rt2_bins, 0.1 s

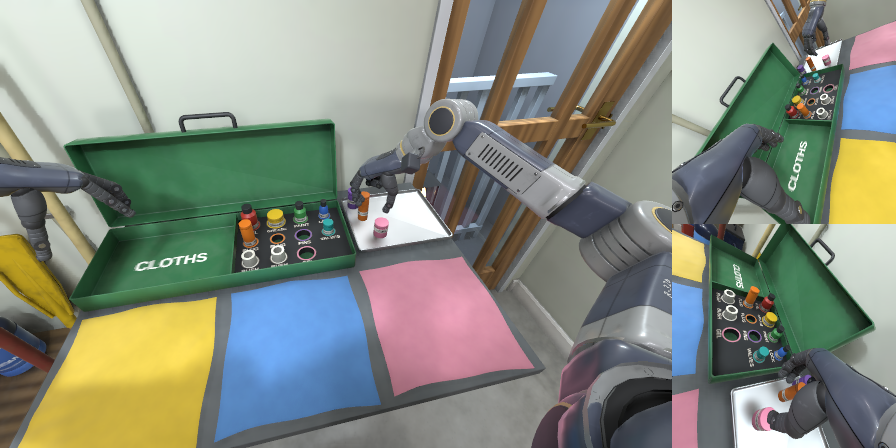R 585 -202 112, 0 0 -100, 67 75 0, 48, tips 15 16 124, 24 78 125, 6 79 125, -10 40 66, -21 39 60. L 502 296 203, -1 0 -100, -71 71 0, 96, tips 15 12 123, 21 -106 124, 4 -106 125, -13 -107 122, -28 -104 102. Base. Head -12 42. Camera 116 -17 500, 72 -15 -67, -21 -98 0

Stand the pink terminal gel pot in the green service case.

0 129 121 120 128 128 128 128 128 128 128 128 128 128 128 128 128 128 128 128 128 128 128 128 128 128 128 128 128 0 128 128 128 128 128 128 128 128 128 128 128 128 128 128 128 128 128 128 128 128
